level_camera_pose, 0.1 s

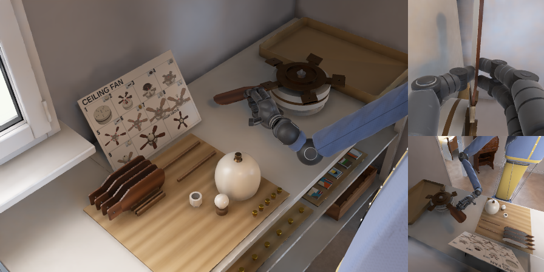R 144 1074 1423, -40 10 91, -4 -99 10, 0, tips 0 -11 176, 15 9 177, -15 9 177. Base. Camera 1996, -2 66 75, 100 3 0
R536769606460510591496401510000t500500500i500500500m500500500 B500500500

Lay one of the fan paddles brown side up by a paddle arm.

R538769607t500537475i500471483m500471483
